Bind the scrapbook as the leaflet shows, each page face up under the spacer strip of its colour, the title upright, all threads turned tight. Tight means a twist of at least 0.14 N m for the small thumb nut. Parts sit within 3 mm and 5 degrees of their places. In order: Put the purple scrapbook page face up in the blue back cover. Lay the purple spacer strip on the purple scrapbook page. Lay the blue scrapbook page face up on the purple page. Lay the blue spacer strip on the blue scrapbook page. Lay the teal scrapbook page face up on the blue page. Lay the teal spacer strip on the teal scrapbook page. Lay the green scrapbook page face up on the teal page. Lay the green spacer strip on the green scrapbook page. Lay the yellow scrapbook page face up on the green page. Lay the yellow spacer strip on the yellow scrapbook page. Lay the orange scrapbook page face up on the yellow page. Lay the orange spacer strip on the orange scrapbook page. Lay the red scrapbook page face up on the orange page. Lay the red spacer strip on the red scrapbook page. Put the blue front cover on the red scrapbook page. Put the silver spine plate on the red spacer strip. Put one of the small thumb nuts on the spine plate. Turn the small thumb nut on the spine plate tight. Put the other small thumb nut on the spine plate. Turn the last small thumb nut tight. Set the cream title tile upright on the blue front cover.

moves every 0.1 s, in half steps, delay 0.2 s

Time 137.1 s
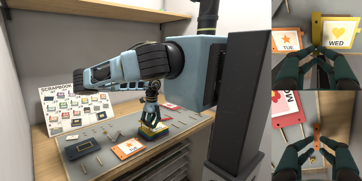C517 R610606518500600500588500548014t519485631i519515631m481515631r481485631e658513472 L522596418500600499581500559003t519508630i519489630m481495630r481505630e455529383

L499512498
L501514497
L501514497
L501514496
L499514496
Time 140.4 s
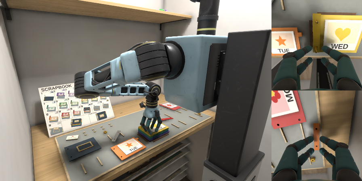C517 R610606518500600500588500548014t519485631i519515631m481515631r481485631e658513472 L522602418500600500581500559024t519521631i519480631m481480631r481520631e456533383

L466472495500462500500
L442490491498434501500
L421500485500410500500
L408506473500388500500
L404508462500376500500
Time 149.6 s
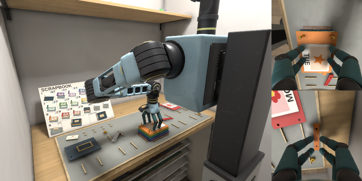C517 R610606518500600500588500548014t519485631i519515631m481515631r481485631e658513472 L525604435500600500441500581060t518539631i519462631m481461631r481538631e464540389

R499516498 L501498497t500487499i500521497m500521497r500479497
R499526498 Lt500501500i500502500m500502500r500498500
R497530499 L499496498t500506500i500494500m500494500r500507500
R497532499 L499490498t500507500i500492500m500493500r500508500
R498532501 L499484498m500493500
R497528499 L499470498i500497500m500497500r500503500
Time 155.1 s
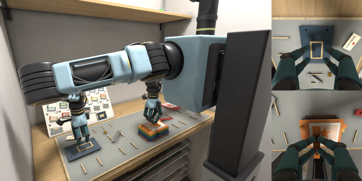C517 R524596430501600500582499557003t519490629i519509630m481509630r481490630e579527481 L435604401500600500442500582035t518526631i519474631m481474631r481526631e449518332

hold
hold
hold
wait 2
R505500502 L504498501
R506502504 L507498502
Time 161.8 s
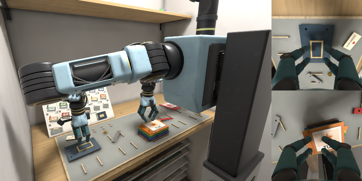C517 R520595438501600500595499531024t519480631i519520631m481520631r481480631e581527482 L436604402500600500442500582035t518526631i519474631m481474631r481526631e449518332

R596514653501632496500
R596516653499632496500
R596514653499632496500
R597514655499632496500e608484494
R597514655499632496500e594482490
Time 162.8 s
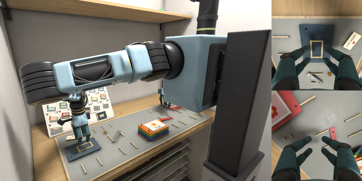C517 R557601499501600494508494401024t519480631i519520631m481520631r481480631e628524487 L436603402500600500442500582035t518526631i519474631m481474631r481526631e449518332

R579510623500606500500
R560506593500580500500
R541504564500556500500
R523502534502532499500
R512502515
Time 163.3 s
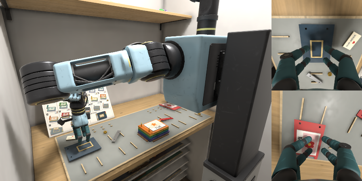C517 R574603526495600493434492425024t519480631i519520631m481520631r481480631e634523485 L436603402500600500442500582035t518526631i519474631m481474631r481526631e449518332

hold
hold
hold
hold
hold
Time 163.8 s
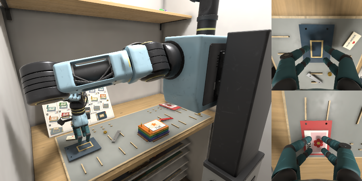C517 R576604530495600494424492435024t519480631i519520631m481520631r481480631e634524485 L436603402500600500442500581035t518526631i519474631m481474631r481526631e449518332

hold
R499498496
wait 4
R501508497t500487500i500512500m500513500r500487500
R501518497501500502500t500476500i500524500m500524500r500476500
R501526497i500522500m500522500r500478500
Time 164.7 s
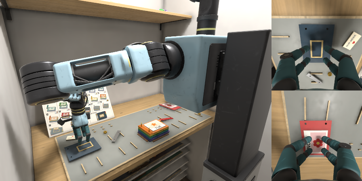C517 R576604530495600495424492435024t519480631i519520631m481520631r481480631e634524485 L436603402500600500442500582035t518526631i519474631m481474631r481526631e449518332

R501532497
R499532498
R499532498
R501530497
R501524497
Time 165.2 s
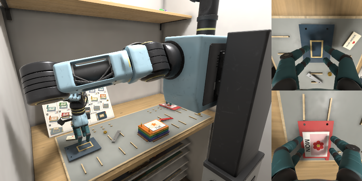C517 R576609530494600495424492435071t519456631i519543631m481543631r481457631e632525485 L436603402500600500442500582035t518526631i519474631m481474631r481526631e449518332

R502518499
R501512497
hold
hold
hold
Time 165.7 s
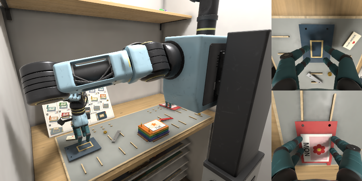C517 R576614530494600495425492435072t519456631i519544631m481544631r481456631e631527485 L436603402500600500442500582035t518526631i519474631m481474631r481526631e449518332

Rt500506500i500494500r500506500
Ri500489500r500511500
Rt500506500i500495500
Rt500506500i500495500r500505500
Rt500505500i500495500r500501500
Rt500500501
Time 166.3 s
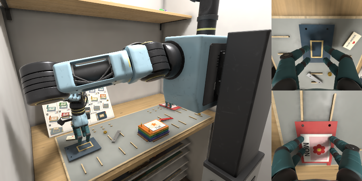C517 R576614530494600495424492435063t519460631i519540631m481544631r481461631e631528485 L436603402500600500442500582035t518526631i519474631m481474631r481526631e449518332

Ri500495500
Rt500505500i500493500m500493500r500507500
Rt500516498i500479497m500477498r500523497
Rt500526494i500465490m500463492r500537490
Rt500528493i500459487m500464490r500541487
hold
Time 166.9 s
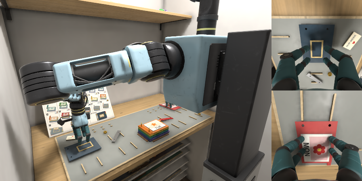C517 R576614530494600495424492435061t519461631i519538631m481538631r481461631e631528485 L436603402500600500442500582035t518526631i519474631m481474631r481526631e449518332

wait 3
R499490498
R499474496500498500500
R493450487500486500500
R489434474500468500500
R480442456500442500500
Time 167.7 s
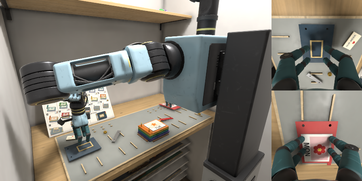C517 R576612530494600495425492434061t519462631i519539631m481539631r481462631e631527485 L436603402500600500442500581035t518526631i519474631m481474631r481526631e449518332

R469460437500416500500
R460474423502392499500
R452484411502376499500
R450488405502368499500
R450488401500364500500
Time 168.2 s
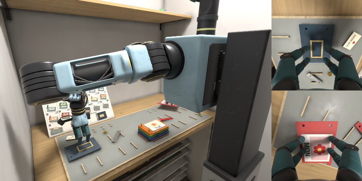C517 R570603520497600494466493406061t519462631i519539631m481539631r481462631e634523485 L436603402500600500442500581035t518526631i519474631m481474631r481526631e449518332

R450488399500364500500e474498509
R450488399501364502500e468496511
R448488401501364502500
R450488401501364502500
R450488401501364502500
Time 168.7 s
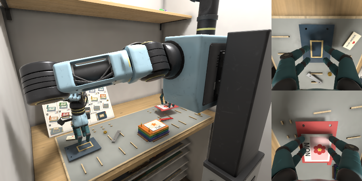C517 R560601500503600495556495417061t519462631i519539631m481539631r481462631e631523486 L436603402500600500442500582035t518526631i519474631m481474631r481526631e449518332

R450490399501364502500
R450490401501364502500
R450488401499364503500
R450488401499364503500e433496509
R450488401499364503500
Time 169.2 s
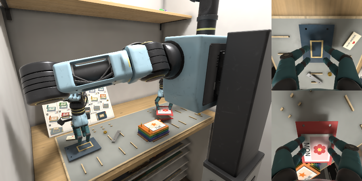C517 R549598480504600500600496498061t519462631i519539631m481539631r481462631e622524489 L436603402500600500442500582035t518526631i519474631m481474631r481526631e449518332

R450488401499364503500
R452490400496364501500
R452490400496364501500
R453488402496364501500
R451488403496364501500
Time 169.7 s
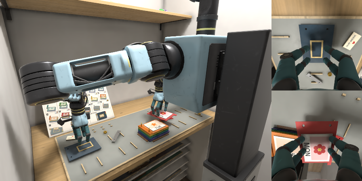C517 R538596461502600502560497580061t519462631i519539631m481539631r481462631e607524490 L436603402500600500442500582035t518526631i519474631m481474631r481526631e449518332

R452488405496366501500
R456490410496374501500
R461492420496388501500
R472498440498414501500
R481502458498440501500
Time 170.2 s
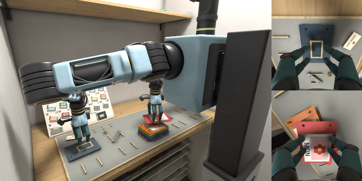C517 R528594442500600501472499596061t519462631i519539631m481539631r481462631e589523487 L436604402500600500442500582035t518526631i519474631m481474631r481526631e449518332

R491504475
R496502489498484501500
hold
hold
hold
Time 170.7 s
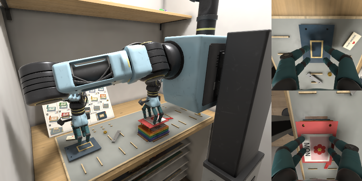C517 R525595435500600500442500581061t519462631i519539631m481539631r481462631e581523484 L436603402500600500442500582035t518526631i519474631m481474631r481526631e449518332

hold
hold
hold
R504500501
hold
R504500501
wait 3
R504498499
R504500499
R504504499
R504510501
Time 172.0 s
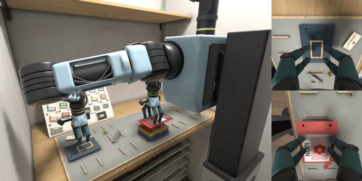C517 R525595435500600500441500581061t519462631i519539631m481539631r481462631e581523484 L436603402500600500442500582035t518526631i519474631m481474631r481526631e449518332

R504514499
R504514499
R502514499
R502514499
R502514499
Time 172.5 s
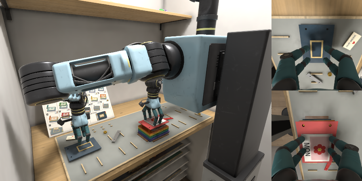C517 R525597435500600500441500581061t519462631i519539631m481539631r481462631e581524483 L436603402500600500442500582035t518526631i519474631m481474631r481526631e449518332

R502514499
R503514501
R504514501
R504514501
R504512499
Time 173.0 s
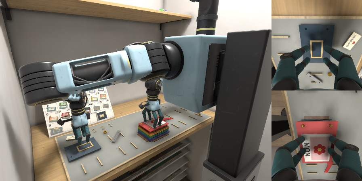C517 R525600435500600500441500581061t519462631i519539631m481539631r481462631e581525483 L436603402500600500442500582035t518526631i519474631m481474631r481526631e449518332

R502510499
hold
hold
hold
R502500499500502500500t500526494i500460488m500465491r500539488
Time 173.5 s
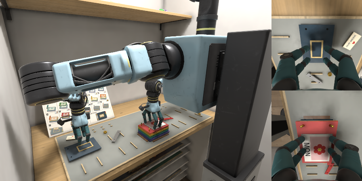C517 R525602435500600500441500581061t519462631i519539631m481539631r481462631e581526483 L436603402500600500442500582035t518526631i519474631m481474631r481526631e449518332

R502498499t500517498i500473495m500476496r500526495
Rt500502500i500493500m500495500r500506500
R502496499t500493500i500505500m500505500r500494500
R502492499t500492500i500507500m500507500r500492500
R504484501t500492500i500508500m500508500r500491500
R506480504t500497500i500504500m500504500r500496500
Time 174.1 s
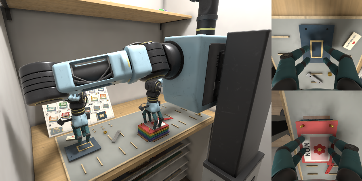C517 R525602435500600500442500582062t519461631i519539631m481539631r481462631e581526482 L436604402500600500442500582035t518526631i519474631m481474631r481526631e449518332

R510478511t499500500m500501500
R525484529500504500500t500501500
R541490551500508500500
R563496584500514500500
R581498609500518500500
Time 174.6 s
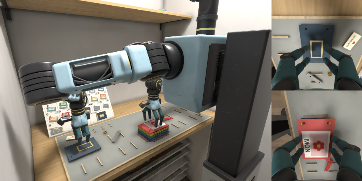C517 R526599437500600500442500582075t518454631i519545631m481545631r481454631e583524484 L436604402500600500442500581035t518526631i519474631m481474631r481526631e449518332

R596498628500520500500
R602500634500522500500
R596514628500522500500
R587528614500520500500
R567536587502514499500
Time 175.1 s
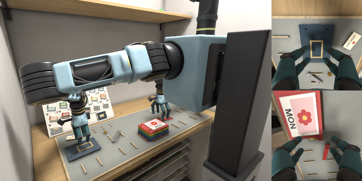C517 R541598458499600500452500588074t519455631i519545631m481545631r481454631e607520490 L436603402500600500442500582035t518526631i519474631m481474631r481526631e449518332

R546534560502510499500e544500493
R526524533e516498497
R514514516
R506506506
hold
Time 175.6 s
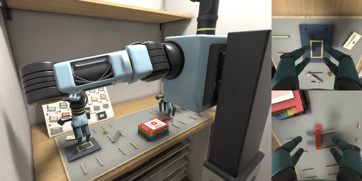C517 R554604475499600500461500592074t519455631i519545631m481545631r481454631e623519489 L436603402500600500442500581035t518526631i519474631m481474631r481526631e449518332

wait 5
R501498497
hold
hold
R499504498t500512500i500489500m500489500r500511500
R500508500
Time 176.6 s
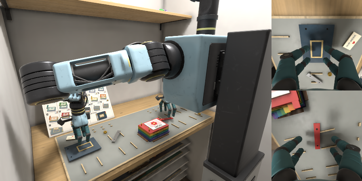C517 R554605475499600500461499592074t519455631i519545631m481545631r481454631e623518489 L436603402500600500442500582035t518526631i519474631m481474631r481526631e449518332

R502510499499500503500t500512500i500489500m500489500r500511500
R502512499t500512500i500488500m500488500r500512500
R502514499499500503500t500512500i500488500m500488500r500512500
R502516499499498504500t500512500i500488500m500488500r500512500
R502516499498498505500t500505500
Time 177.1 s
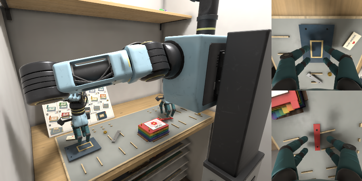C517 R554607475499600500461499592042t519472631i519531632m481531632r481469632e623519489 L436603402500600500442500582035t518526631i519474631m481474631r481526631e449518332

R502516499498498505500t500504500i500494500m500494500r500506500
R503516501498498505500t500503499i500496499m500496499r500504499
R503516501498498507500t500509497i500488496m500488496r500512496
R503514501t500503499i500494498m500494498r500506498
R502514499499498504500t500505499i500490497m500490497r500510497
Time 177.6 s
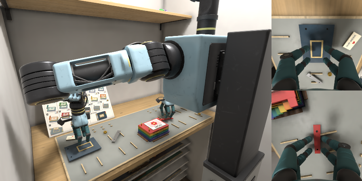C517 R554610475496600498460500592021t519482631i519519631m481519631r481480631e624521489 L436603402500600500442500582035t518526631i519474631m481474631r481526631e449518332

R502514499499498504500t500496502i500504502m500504502r500496502
R502512499498498505500
R502510499
R502508499499500504500
R502508499
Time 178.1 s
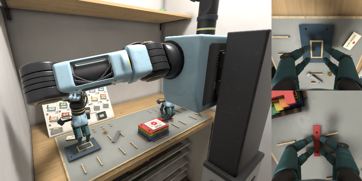C517 R554613476492600497459499591017t519483631i519516631m481516631r481484631e625522488 L436603402500600500442500582035t518526631i519474631m481474631r481526631e449518332

hold
R502504499
hold
hold
hold
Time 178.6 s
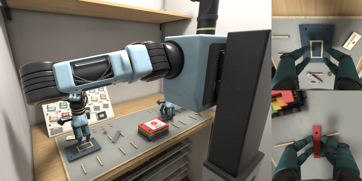C517 R554615476491600497459499591019t519482631i519518631m481518631r481482631e625522488 L436603402500600500442500582035t518526631i519474631m481474631r481526631e449518332

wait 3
Rt500505500i500495500m500495500r500505500
hold
Rt500506500i500495500m500495500r500505500
Rt500502499i500498499m500499499r500501499
Rt500506497i500491496m500491496r500509496
Rr500508497
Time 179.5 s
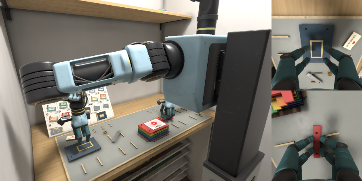C517 R554614476491600497459499591011t519487632i519515632m481514631r481486631e625522488 L436603402500600500442500582035t518526631i519474631m481474631r481526631e449518332

Rt500505499i500492498r500507498
Rt500504499i500494498m500494498r500506498
Rt500505498i500493498m500493498r500508497
Rt500506498i500492497m500492498r500509497
Rt500506497i500491496m500491496r500510496
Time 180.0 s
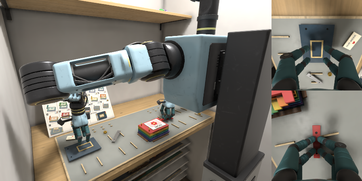C517 R554614476491600497459499591003t519490630i519509630m481509629r481490630e625522488 L436603402500600500442500582035t518526631i519474631m481474631r481526631e449518332

Rt500507497i500489495m500489495r500511495
Rt500508496i500488494m500488494r500513494
R502494499i500487494m500487494r500514494
R502480499t500510496i500485493m500486493r500515493
R494452489500506500500t500510495i500484492m500484492r500516492
R483418474500518500500t500511495i500483491m500483491r500517491
R461402450501540497500t500512495i500482491m500482491r500518491
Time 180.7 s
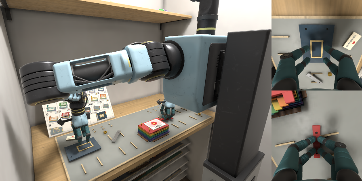C517 R554614476491600497459499591003t519490630i519509630m481509630r481490630e626522488 L436603402500600500442500582035t518526631i519474631m481474631r481526631e449518332

R438404420500564494500t500513494i500481490m500481490r500520490
R414424394500586494500i500480489m500480489r500521489e382502514
R399452374499602492500t500514493i500479488m500479488r500522488e344520504
R390476363497610492500t500515492i500477487m500477487r500523487e323534484
R386492356497616492500t500516492i500476486m500476486r500524486
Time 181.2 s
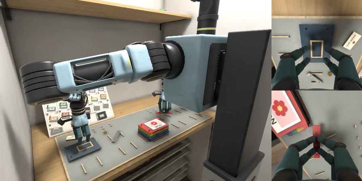C517 R545597465493600500488499599003t519490630i519509630m481509630r481490630e618519490 L436603402500600500442500581035t518526631i519474631m481474631r481526631e449518332

R389498359496612495500i500475485r500525485
R399500368497606497500t500517491i500474484m500474484r500526484
R417502391496588499500
R441506421496564499500t500519490i500472483m500472483r500528483
R464508451498542501500t500519489i500471481m500471481r500529481
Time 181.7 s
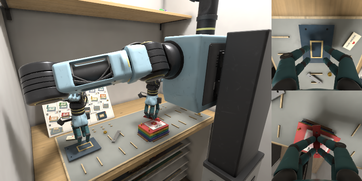C517 R523595438500600502560499580003t519490630i519509630m481509630r481490630e583527483 L436604402500600500442500582035t518526631i519474631m481474631r481526631e449518332

R483506474
Rt500521489i500470480m500470480r500531480
hold
hold
hold
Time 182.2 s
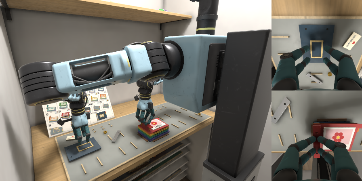C517 R514596427501600500581499558003t519490630i519509630m481509630r481490630e573532476 L436603402500600500442500582035t518526631i519474631m481474631r481526631e449518332

L502498499
hold
R503500501
hold
R504500501
R504500501
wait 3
R502498499
hold
R500500500
R502504499
R502510499
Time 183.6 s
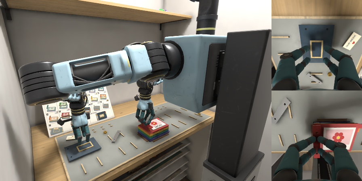C517 R514596428500600500581500558003t519490630i519509630m481509630r481490630e573532476 L436603402500600500442500582035t518526631i519474631m481474631r481526631e449518332

R502512499
R502514499498500501500
R502514499
R504514499
R504514499
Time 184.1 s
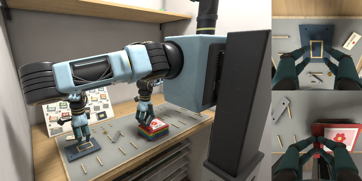C517 R514598428500600500581500558003t519491630i519510630m481509630r481491630e573532475 L436603402500600500442500582035t518526631i519474631m481474631r481526631e449518332

R502514499
R503514501
R503514501
R503512501
R502508499
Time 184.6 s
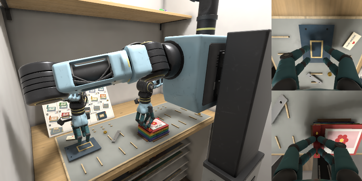C517 R514601428500600499581500558003t519490630i519509630m481509630r481491630e573534475 L436603402500600500442500582035t518526631i519474631m481474631r481526631e449518332

hold
R504502499
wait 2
L502500499
R502498499t500517490i500473483m500473483r500527483 L502506499
R502496499t500506496i500488493m500488493r500512493 L502516499
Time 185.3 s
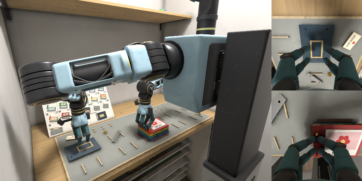C517 R514603428500600499581500558003t519490630i519509630m481509630r481491630e573535475 L436603402500600500442500581035t518526631i519474631m481474631r481526631e449518332

Rt500493500i500505500m500505500r500495500 L504524499
Rt500490501i500511501m500511501r500490501 L504530499
R502492499t500489502i500513502m500513502r500488502 L503532497
R502484499t500494501i500508501m500508501r500492501 L501532497500500500500
R504474499t500498501i500503501 L502528499
